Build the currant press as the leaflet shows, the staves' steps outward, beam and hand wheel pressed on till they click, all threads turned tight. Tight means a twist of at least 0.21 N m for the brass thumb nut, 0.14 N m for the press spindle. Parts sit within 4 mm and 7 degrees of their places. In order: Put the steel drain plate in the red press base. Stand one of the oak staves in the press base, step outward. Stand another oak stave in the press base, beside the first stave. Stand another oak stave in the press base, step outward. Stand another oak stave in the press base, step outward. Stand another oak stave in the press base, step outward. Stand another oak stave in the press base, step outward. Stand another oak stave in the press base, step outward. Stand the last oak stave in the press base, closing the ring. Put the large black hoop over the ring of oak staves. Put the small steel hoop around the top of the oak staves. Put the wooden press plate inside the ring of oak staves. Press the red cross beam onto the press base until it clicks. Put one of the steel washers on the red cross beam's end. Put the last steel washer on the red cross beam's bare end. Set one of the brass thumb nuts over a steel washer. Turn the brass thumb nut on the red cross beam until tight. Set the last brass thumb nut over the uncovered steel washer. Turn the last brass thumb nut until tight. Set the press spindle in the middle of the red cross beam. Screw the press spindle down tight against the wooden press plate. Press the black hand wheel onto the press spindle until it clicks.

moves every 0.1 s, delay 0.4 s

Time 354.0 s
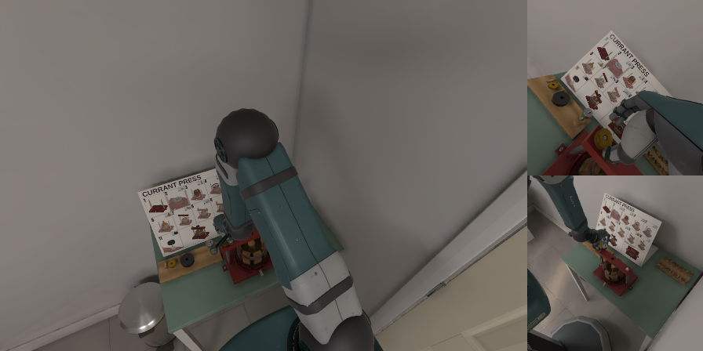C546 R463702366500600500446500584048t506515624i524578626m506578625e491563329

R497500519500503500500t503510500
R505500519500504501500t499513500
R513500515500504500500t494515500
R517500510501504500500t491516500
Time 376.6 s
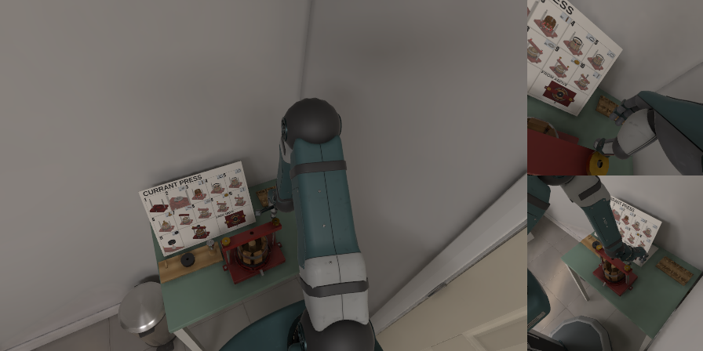C546 R509701395500600500489500599041t523522624i524578626m506577625e519564340

Rt502491501
Rt504496500
Rt504499500
R499500499t504501500
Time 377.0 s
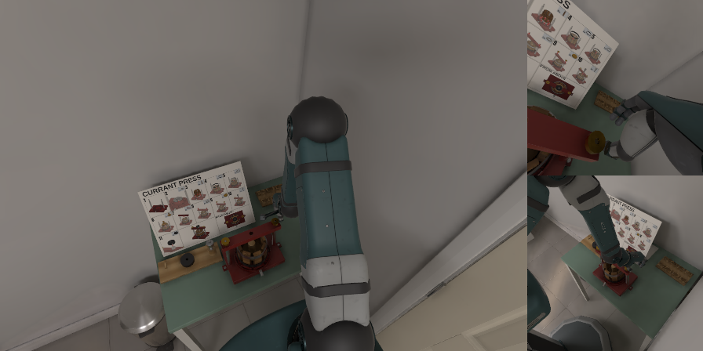C546 R513701390500600500491500600040t510523623i524578626m506577625e521563340

R493500496500498500500
R486500493500497500500t502502500
R482500496500496500500t504502500
R481500503500496500500
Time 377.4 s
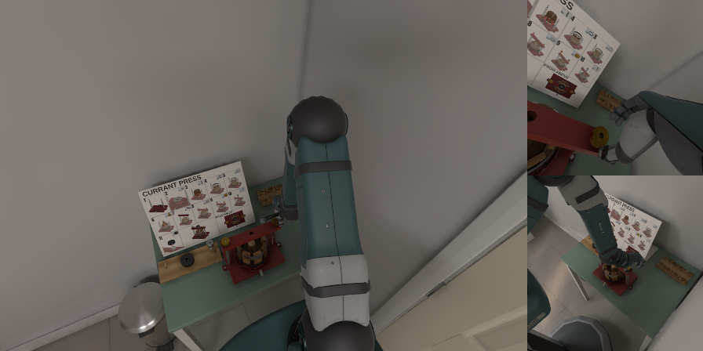C546 R513701388500600500491500600048t513515624i524578626m506577625e521563339

R484500511500497500500t505504501
R490500516t504506500
R499500519t502507500
R507500518500502500500t499508500
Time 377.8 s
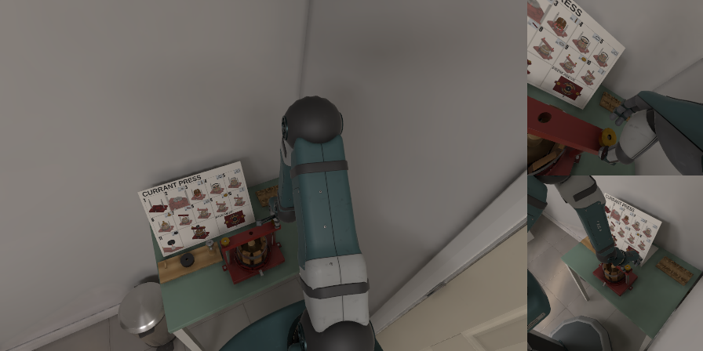C546 R508701386500600500487500599049t512514624i524578626m506577625e518563339

R514500512500504500500t496507500
R518501506500504500500t493504500
R518501496500504500500t491500500
R516501488500503500500t491496500
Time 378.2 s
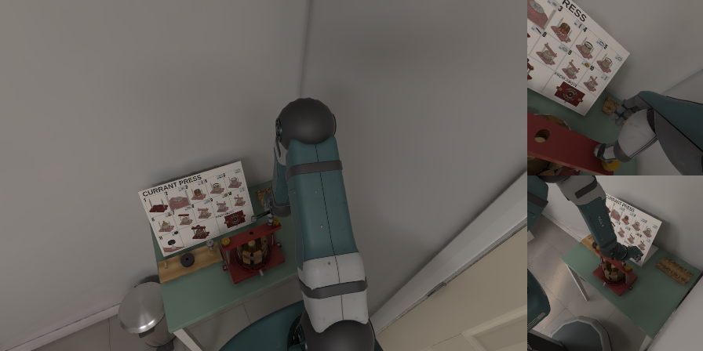C546 R504701391500600500484500599049t520514625i524578626m506577625e516564340

R509501482t493493500
R501502480t496490500
R493501483500498500500t500489500
R486501487500496500500t503490500
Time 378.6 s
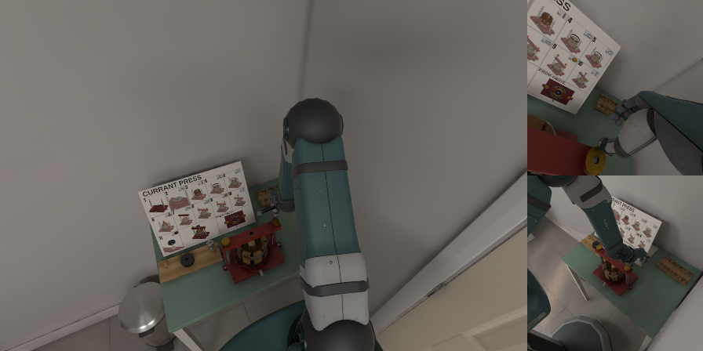C546 R510701394500600500490500600038t518525624i524578626m506577625e520564340

R482500495500495500500t505493501
R481500502500495500500t507497501
R485500510t505500501
R491500516t504504500
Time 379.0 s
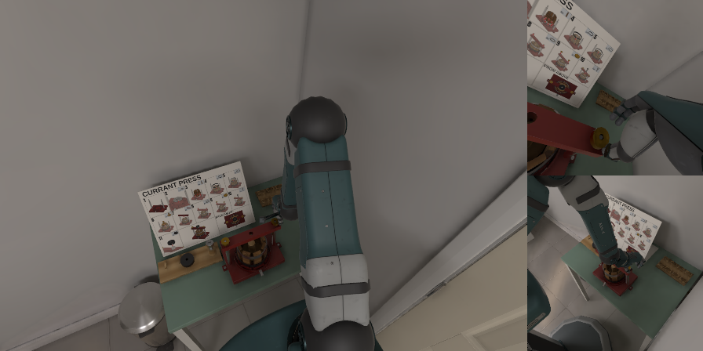C546 R511702388500600500491500600044t509519624i524578626m506577625e520563340

R500500518t502505500
R507500517500502500500t500508500
R514500512500503500500t497509500
R519500506500504500500t492508499
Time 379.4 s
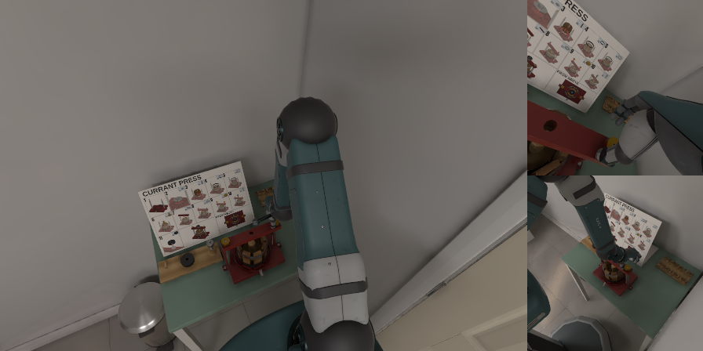C546 R505702388500600500484500599052t515510624i524578626m506577625e516563339

R519501496500504500500t489504499
R516502487500503500500t488498500
R508502481t491494500
R501502480500499499500t494491501
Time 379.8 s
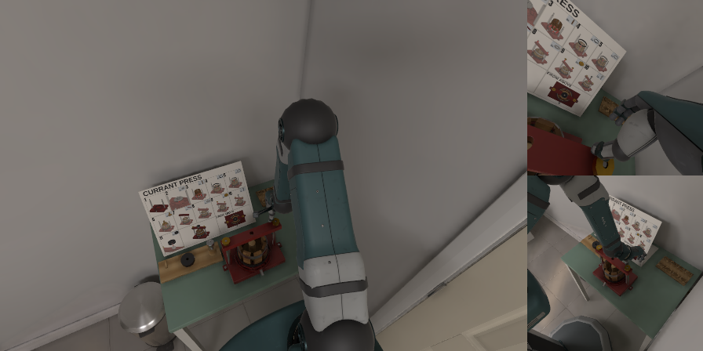C546 R507701394500600500487500599047t525516625i524578626m506577625e518565341

R493501482500497500500t499490501
R486501487500496500500t502491501
R482500495500496500500t504495501
R482500503499496500500t505498501
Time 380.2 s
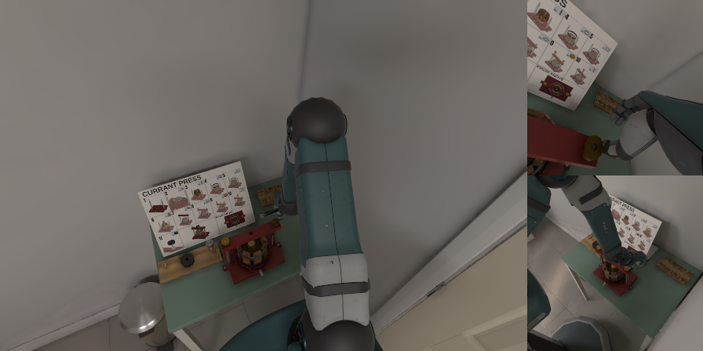C546 R512702391500600500492500600038t512524623i524578626m506577625e521564340

R485500511500497500500t505501500
R491500516t504504500
R499500518500501500500t502507500
R507500517500502500500t500510500
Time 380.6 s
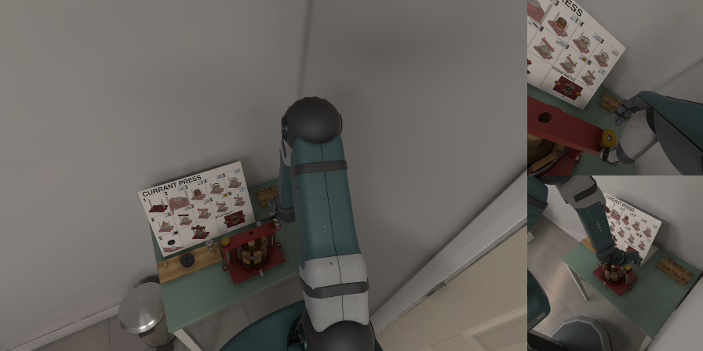C546 R508702386500600500487500599050t510512624i524578626m506577625e518563340

R515500512500503500500t497512499
R519500506500504500500t492510499
R519501496500504500500t489504499
R516502488500503500500t488498500
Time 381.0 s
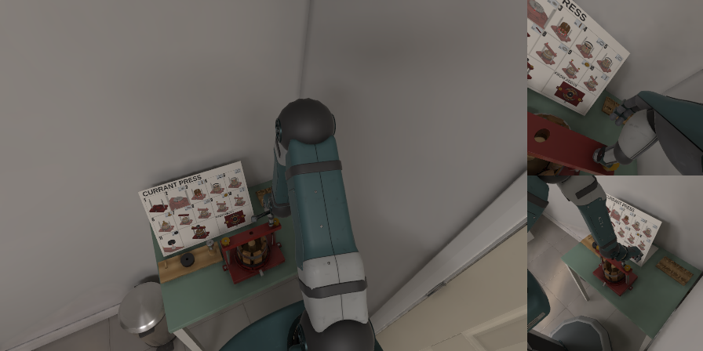C546 R504702392500600500485500599055t519508625i524578626m506577625e516564340

R508502482t490494501
R500501480500499499500t493491501
R492501482500497499500t499490501
R488501487500496500500t502492501
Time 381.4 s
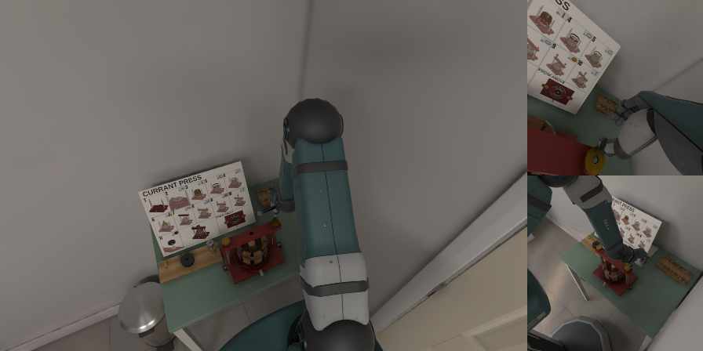C546 R510702394500600500491500600038t520525623i524578626m506577625e520565340

R490500493t505494501
R496500498t505497501
Rt505499500
Rt503502500
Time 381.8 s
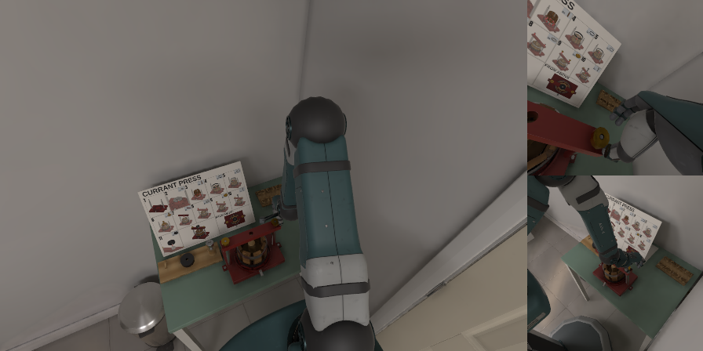C546 R511702388500600500490500599044t508519624i524578626m506577625e520563340

R498500501t502503500
R492500503500498500500t501503500
R486500506500497500500t501503500
R486500512500497500500t501504500
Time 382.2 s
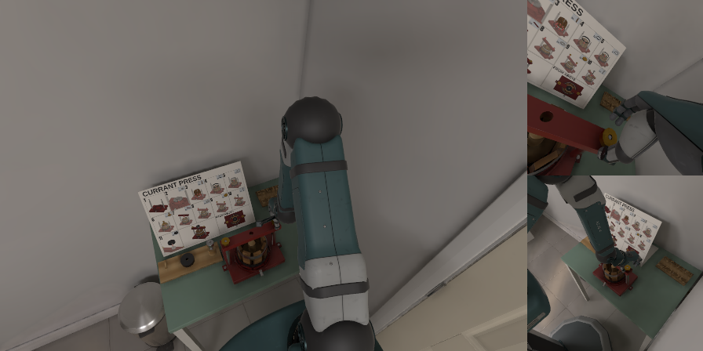C546 R509702386500600500488500599050t513513625i524578626m506577625e518563339

R491499517t501506500
R496500513t499507499
Rt497508499
Rt495507499
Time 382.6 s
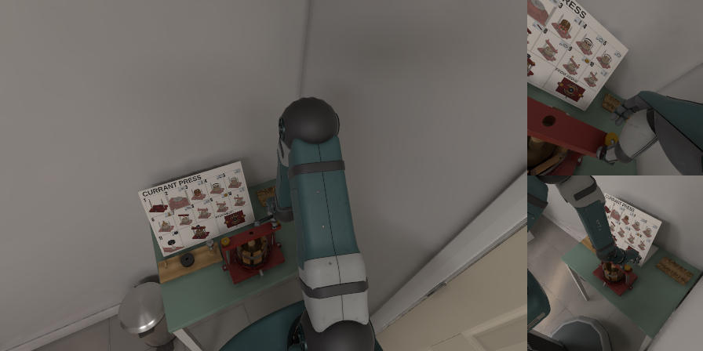C546 R506702387500600500485500599051t514512625i524578626m506577625e517564340

Rt494504499
R499500498t495502500i500498500
R498499489500499500500t497507499i500494499m500496499
R498499480500496499500t498514497i499490498m500491498
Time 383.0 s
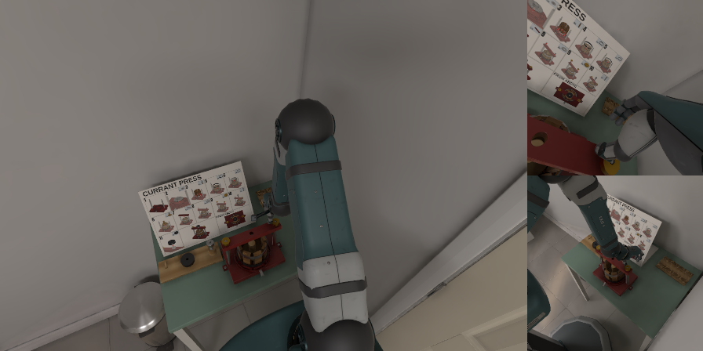C546 R504702391500600500484500599046t519517624i524578626m506577625e516564340

R502499479502488492500t500522494i499486497m500486496
R507500485504480486500t498493502i500501501m500500501
R510501489506476482500t497485503i501505501
R512502491507477482500t494490504i501499501m500499502
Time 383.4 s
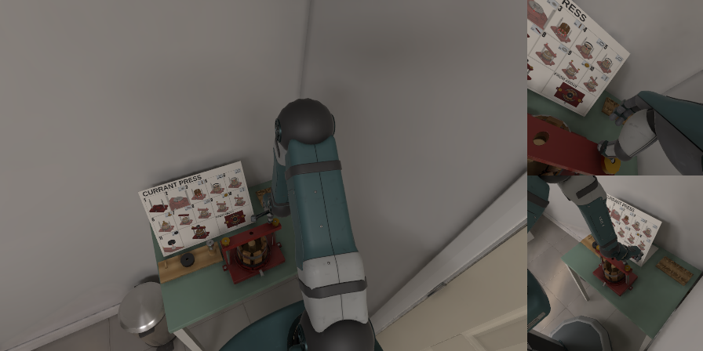C546 R503702390500600500484500599039t517522624i524576626m506576625e516564339

R509501494506485489500t494499501i501490500m500490500
Rt499508498i500497499m500497499
R499500500500499499500t502519495i499493498m500494497
R500500499t503529490i498489496m499489495
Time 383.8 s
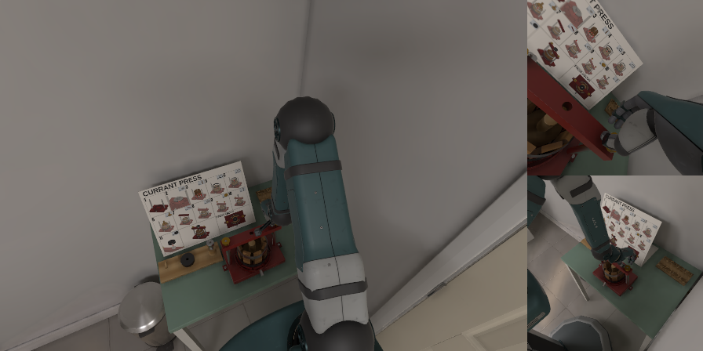C546 R506702383516598507461500592027t521529623i523571625m506571625e516563338

Rt504530489i498486496m499487495
R500500500499503502500t504530489i498484495m499486495
R501499501496515510500i498483494
R503499502492528520500i498483495
